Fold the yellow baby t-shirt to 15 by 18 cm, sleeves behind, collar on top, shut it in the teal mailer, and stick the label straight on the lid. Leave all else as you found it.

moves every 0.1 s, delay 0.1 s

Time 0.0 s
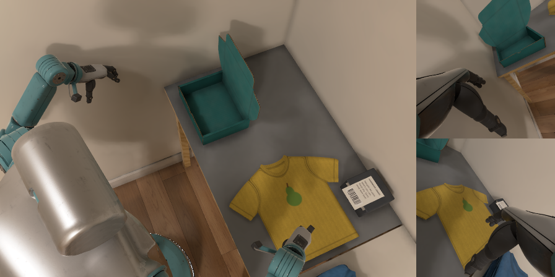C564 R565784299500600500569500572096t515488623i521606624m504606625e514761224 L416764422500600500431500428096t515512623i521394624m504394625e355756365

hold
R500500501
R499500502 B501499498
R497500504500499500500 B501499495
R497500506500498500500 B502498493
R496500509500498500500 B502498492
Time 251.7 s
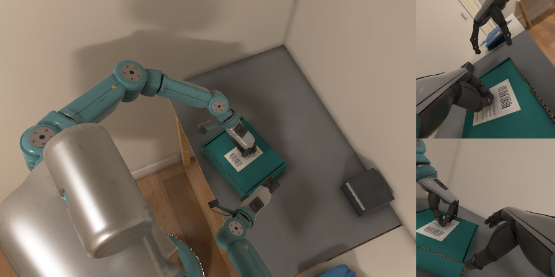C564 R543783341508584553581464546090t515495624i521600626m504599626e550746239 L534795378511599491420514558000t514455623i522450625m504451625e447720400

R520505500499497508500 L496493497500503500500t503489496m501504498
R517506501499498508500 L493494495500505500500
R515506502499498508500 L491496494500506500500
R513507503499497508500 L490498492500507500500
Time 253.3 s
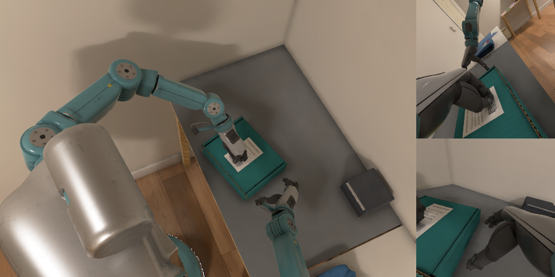C564 R559801346468582547582499558090t515495624i521600626m504599626e557737241 L526796373510599490432514572000t514456622i523450625m504451624e443721402

hold
L500503500t502490496
Li497508496
hold
L500500500t501498499i498502498m500496500
L500497500t501514502i500488501m500482503
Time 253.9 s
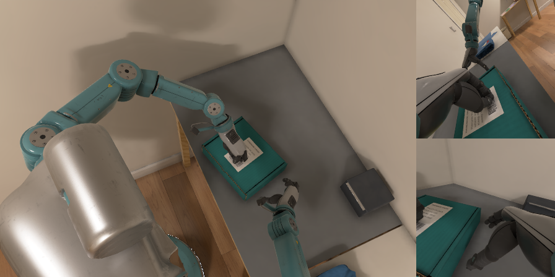C564 R559802347467582547581500558090t515495624i521600626m504599626e557737242 L527796372510599490432514572000t514455622i522450625m504452624e443722402

L500495500t501524503i501476502m500479502
L500494500500500501500t501525502i500482501m500484500e502492501
L500494500501501501500t500516501i499485500m500487499
L500495499501502501500
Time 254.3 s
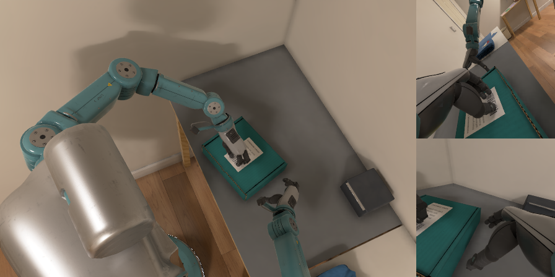C564 R559802347467582547581500558090t515495624i521600626m504599626e557737242 L526794372509599490432514572028t515475625i522431627m504432626e444720402

L500497499501502502500i499496499m500495500
L500497499502502502500
L499498499503502502500
L499499499503502502500
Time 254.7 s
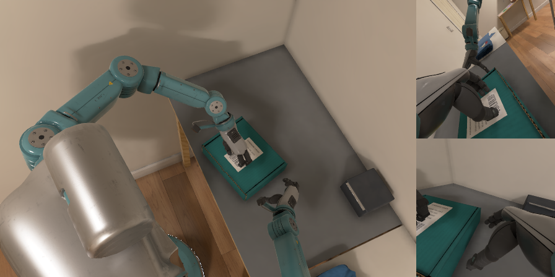C564 R559802347467582547581500558090t515495624i521600626m504599626e557737242 L526792372507599492433510574042t515482625i521425625m504425625e445717402

L500500499502502502500
L500501499502503502500
L499502499502503502500
L499502499502502502500
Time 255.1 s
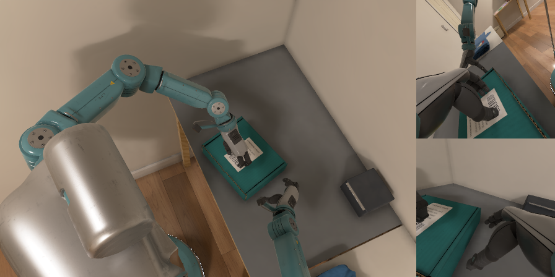C564 R559802347467582547581500558090t515495624i521600626m504599626e557737242 L526792372503600495436506576042t515482625i521425625m504425625e447716401

L499503499
L500504500501501501500
L500506500
L500506500
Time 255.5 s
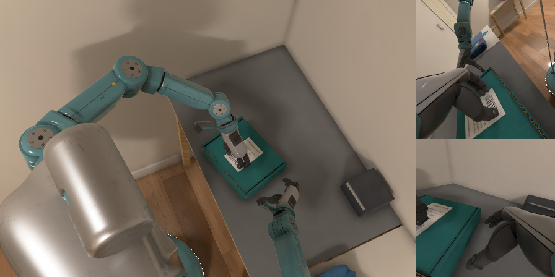C564 R559802347467582547581500558090t515495624i521600626m504599626e557737242 L526793372501600497437503578042t515482625i521425625m504425625e448716401

L500506499
L500506500
L500506500
hold
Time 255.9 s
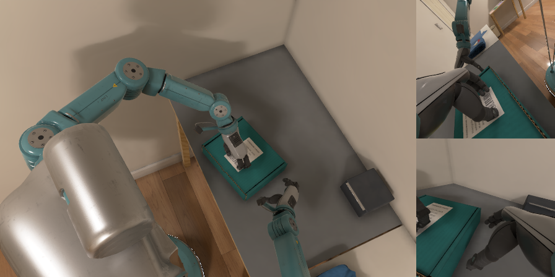C564 R559802347467582547581500558090t515495624i521600626m504599626e557737242 L526795372501600498438503578043t515483625i521425625m504425625e449717400

Lt500498500
hold
hold
L499502500
L499499500
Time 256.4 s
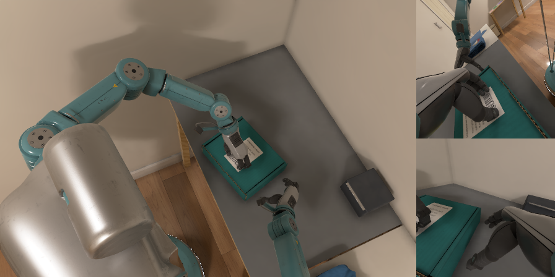C564 R559802346467582547581500558090t515495624i521600626m504599626e557737242 L526795372501600498437502578043t516483624i521425625m504425625e449717400

L501496502t499497499
L504494503499499499500t499498499
L507495506500498499500t499500500
L509496507500498500500t500502500
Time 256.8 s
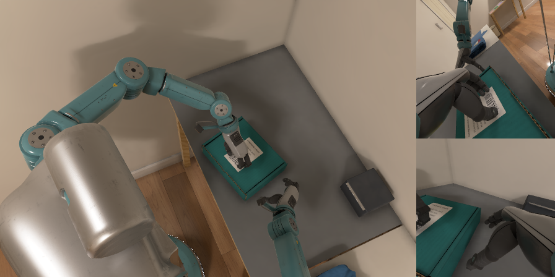C564 R559802347467582547581500558090t515495624i521600626m504599626e557737242 L526794372501600498437503578040t515480624i521425625m504425625e449717400

L511498508500498500500e509499495
L511500508500498500500
L510501508500498500500
L508502507
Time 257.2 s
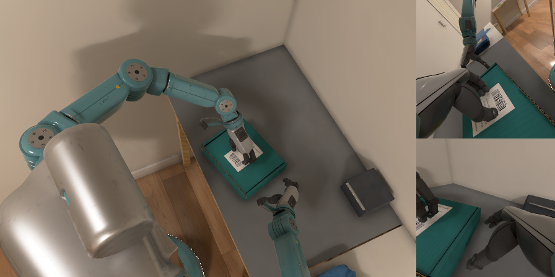C564 R559802347467582547581500558090t515495624i521600626m504599626e557737242 L531793376501600498435503576042t515482624i521425625m504425625e452717398

L505504505500499500500
L503505502
L502506500
L501506500
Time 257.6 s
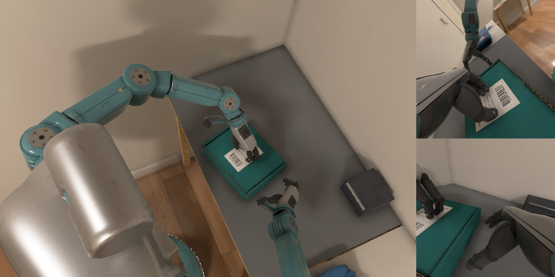C564 R559802347467582547581500558090t515495624i521600626m504599626e557737242 L533794378501600497434503575042t515482624i521425625m504425625e454719396

L500504500
hold
Lt500499501
hold
L499501500t500498501
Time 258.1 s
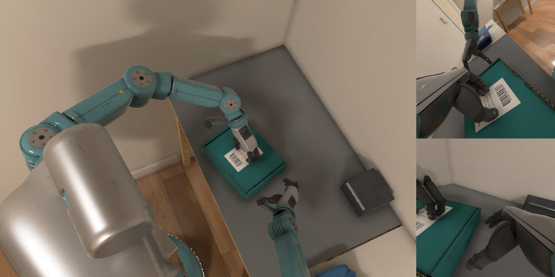C564 R559802346467582547581500558090t515495624i521600626m504599626e557737242 L534795378501600498433502575043t515483624i521425625m504425625e455719395

L499498501
L501496502
L504494503500499499500
L507495505500498500500t500501499
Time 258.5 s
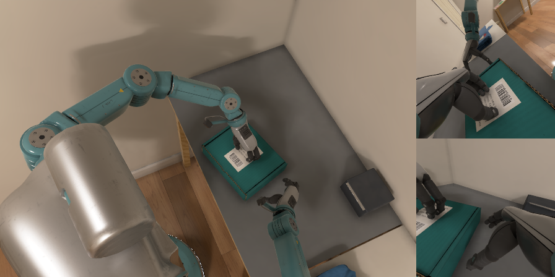C564 R559802347467582547581500558090t515495624i521600626m504599626e557737242 L534794378501600498434502575041t515481625i521425625m504425625e455719396

L509497507500498500500
L510499508500498500500t500501500
L511499508500498500500
L510500508500498500500
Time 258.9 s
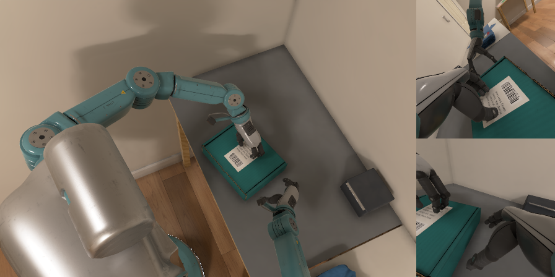C564 R559802347467582547581500558090t515495624i521600626m504599626e557737242 L537793381501600498432503573042t515482624i521425625m504425625e457719393

L508502507
L505504505500499500500
L503506502
L501506501
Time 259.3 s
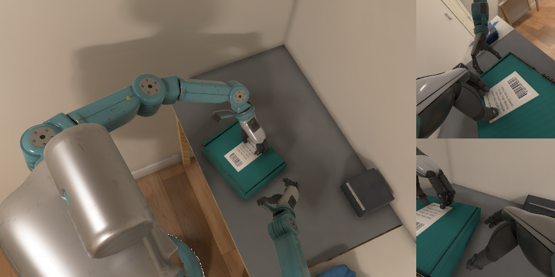C564 R559802347467582547581500558090t515495624i521600626m504599626e557737242 L541793384501600497430503571042t515482625i521425625m504425625e461721388

L500506500
L500505500
hold
hold
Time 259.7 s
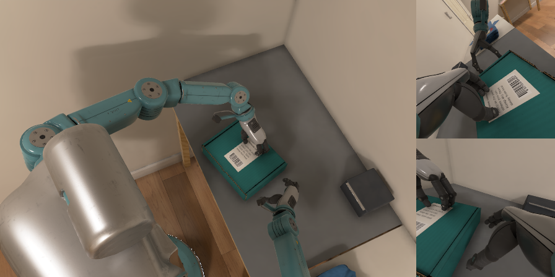C564 R559802346467582547581500558090t515495624i521600626m504599626e557737242 L541795384501600498430502571042t515482625i521425625m504425625e463722387

L499501501500499499500t499502499i500497500m500497500
L499496501500498499500t499509499i500491500m500491500
L499491502499497498500t499517499i500486500m500486500
L499487502499496498500t500518500i500483500m500483500e490488513
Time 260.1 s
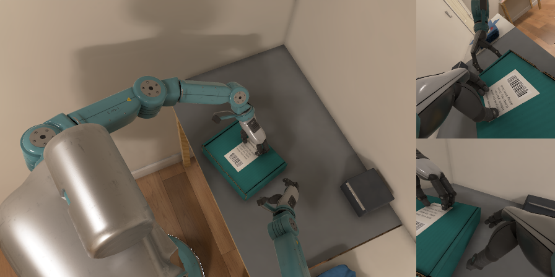C564 R559802347467582547581500558090t515495624i521600626m504599626e557737242 L541794384501600498429502570048t515484624i521422625m504422625e461722389

L498486502499496498500t500517500i500483500m500483500
L498485503499496498500t501515499i500484499m500483500
L498484505499494497500t500514497i500486497m500485498
L498482506499492496500
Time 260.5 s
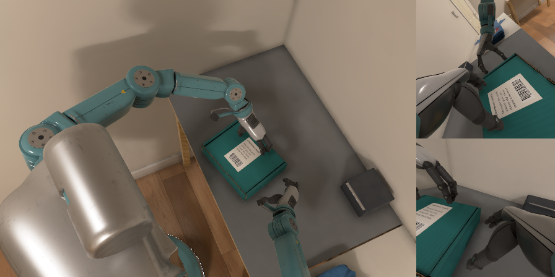C564 R559802346467582547581500558090t515495624i521600626m504599626e557737242 L541788385504600497425505566091t515506624i521400625m504400626e457717394

L496482507498490496500t500505498
L496482509498488495500
L495482512498487494500
L495481514498487494500e480481514
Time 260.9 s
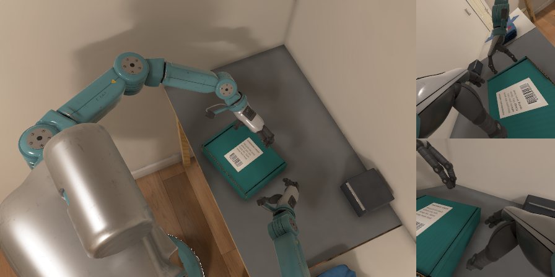C564 R559802347467582547581500558090t515495624i521600626m504599626e557737242 L540781388511599496416511554096t515515621i521391623m504391624e449711401

L494481517498486494500
L494481518498486494500
R499500501 L494481520498486494500
R498501503 L493481522498486494500
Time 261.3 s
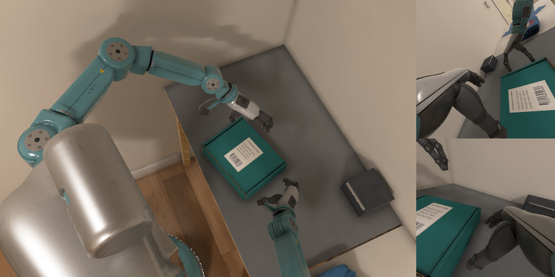C564 R559802347467582547581500558090t515495624i521600626m504599626e557737242 L537772395521598497409521535096t515515621i521391623m504391624e440703407

R497502504 L493482524498487494500
R497503504 L493483526498487494500
R496503504 L493484526498488495500
R496503505 L493484526498488495500
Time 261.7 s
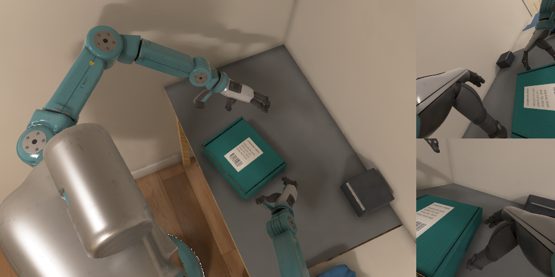C564 R558803348467582546581500558090t515495624i521600626m504599626e556738243 L535765406530595499406530515096t515515621i521391623m504391624e434695410

R496503505 L493485526499489495500
R496503505 L493486526499489496500
R496503505 L493488524499490496500
R497502504 L494489522499491496500
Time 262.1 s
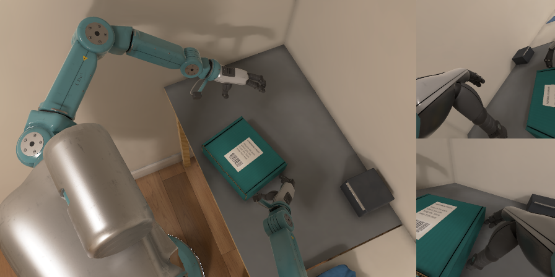C564 R556804350467582546581500558090t515495624i521600626m504599626e555739245 L532758417537593503407537498096t515515621i521391623m504391624e430687410

R497502504 L495491520499492497500
R497501503 L496492517499494498500
L497495510
L499499504500499499500
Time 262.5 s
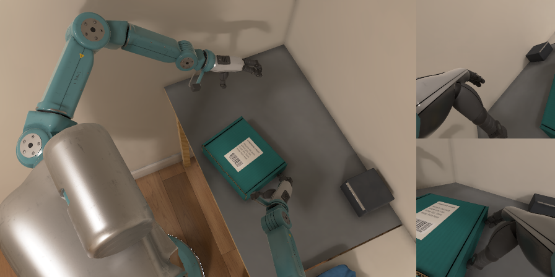C564 R555805352467582546581500558090t515495624i521600626m504599626e555741247 L530754426541591506410541487096t515515621i521391623m504391624e428683410

hold
hold
R499501502
R498501503
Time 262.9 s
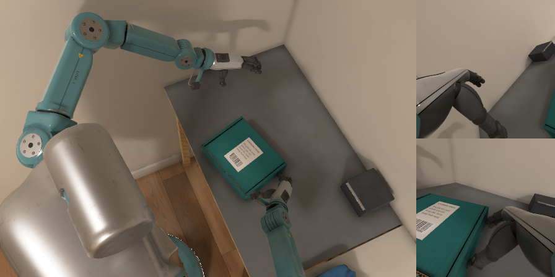C564 R555805352467582547581500558090t515495624i521600626m504599626e555741247 L530753427542591506410542486096t515515621i521391623m504391624e427684410

R497501504
R497500504500501500500
R496500506
R495500507500502500500
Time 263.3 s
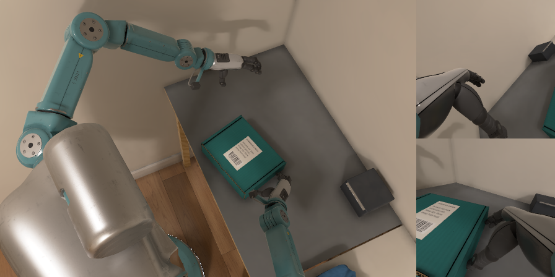C564 R554805353467582547582500558090t515494624i521600626m504599626e554742248 L530753427542591506410542486096t515515621i521391623m504391624e428684410

R494500507
R493500508500502500500
R493500509500502500500t501500500
R493500510500502500500
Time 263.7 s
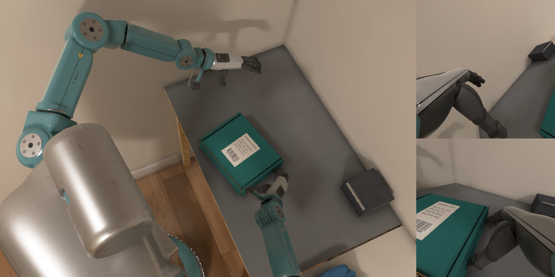C564 R552805356468582547583500556090t514494624i521600626m504599626e552744250 L530753426542591506410542486096t515515621i521391623m504391624e428684410

R492500511500502500500
R492500511500502500500e497504511
R492500512500502500500e496504512
R491500512500503500500e494506512
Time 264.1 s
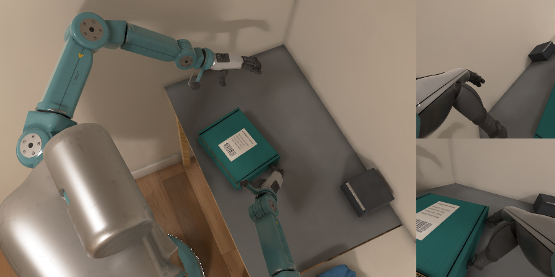C564 R548805361469582548585500553090t515494624i521600625m504599626e551746254 L530753427542591506410542486096t515515621i521391623m504391624e428684410

R490500513500503500500t502500501e493507512
R490500513500503500500e493506513
R490500514500503500500
R490500514500503500500t501500500
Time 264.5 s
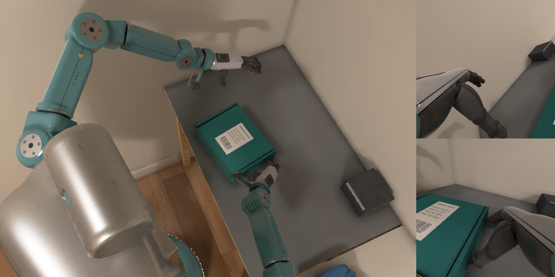C564 R545805366471582549587501550091t515493625i521600626m504599626e548749260 L530753427542591506410542486096t515515621i521391623m504391624e428684410

R490500514500503500500t500504501i500497501m500499500
R490500514500503500500t500509502i500494501m500497500
R489500514500503499500t500510502i500493501
R489500514500503499500
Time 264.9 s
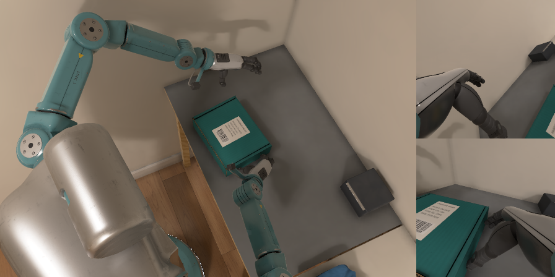C564 R540805372473582551589501546086t515496625i521597626m504598626e544751266 L530753427542591506410542486096t515515621i521391623m504391624e428684410

R489500514500503500500t501505500
R489500515500503500500t501501500
R489500515500503500500t501498499i500502500e491501516
R489500514500503500500t500496499i500503500m500501500
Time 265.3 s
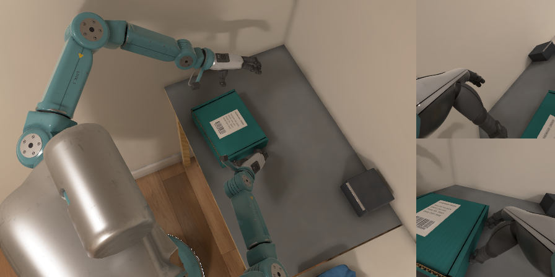C564 R536805379476582552591500542075t515504626i521592627m504596626e539753272 L530753427542591506410542486096t515515621i521391623m504391624e428684410

R490500514501503500500t500495499i500504499
R490500514t500496499m500502500
R490500514500502500500t501496499i500502499
R490500513500503500500i500502500
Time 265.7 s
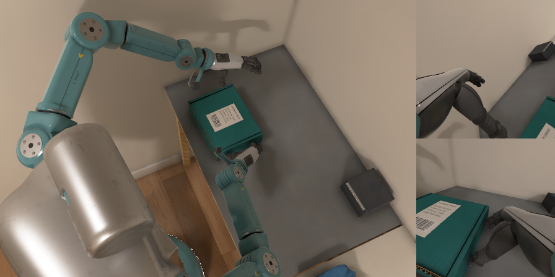C564 R532805385477582553592500539082t514500625i521596626m504597626e535754279 L530753426542591506410542486096t515515621i521391623m504391624e428684410

R490500513500503500500t501497500
R491500512500502500500
R491500512
R492500511
